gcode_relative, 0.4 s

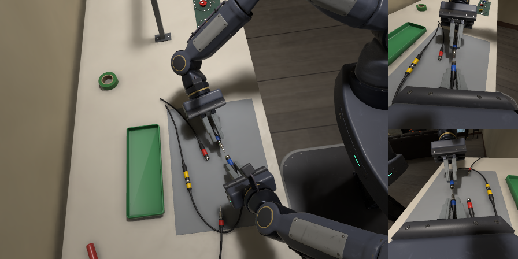R 539 -52 46, -26 85 -45, 96 29 0, 12. L 508 45 46, 25 -77 -59, -95 -31 0, 12. Camera 576 309 795, 3 -46 -89, -99 10 -9

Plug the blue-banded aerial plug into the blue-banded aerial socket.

T1 G91 G1 X-5.5 Y16.0 Z-1.0 A0.0 B0.0 C0.0 S0.0
T2 G91 G1 X0.0 Y-0.4 Z0.2 A0.0 B0.0 C0.0 S0.1
